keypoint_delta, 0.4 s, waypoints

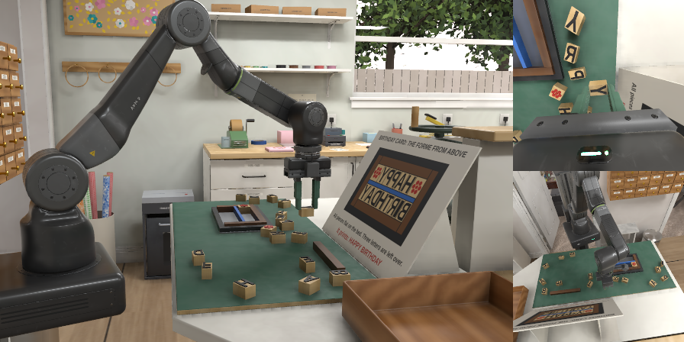R 129 275 1196, 0 100 0, 97 0 22, 33. Camera 355, 0 16 99, 100 0 0

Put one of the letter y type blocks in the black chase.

R443488551508500501492500498
